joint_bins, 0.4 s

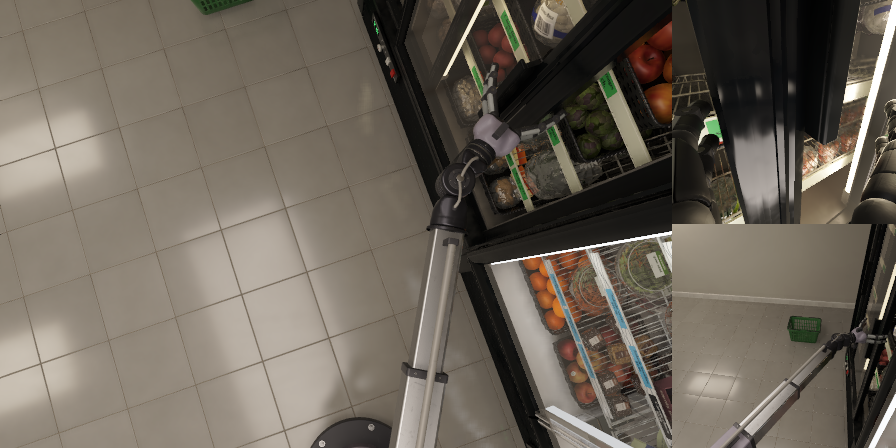R joints 75 251 255 -90 -30 0, 245 -1190 1218, -26 -97 0, 97 -26 0, 126, tips 18 -74 147, 18 92 136, -18 93 136, -18 -74 146. Torso joints 889. Camera 433 -648 2219, 6 -12 -99, -90 -44 0

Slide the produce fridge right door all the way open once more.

129 137 137 132 171 127 255 128 130 129 128 112 138 128 110 138 128 130 129 128
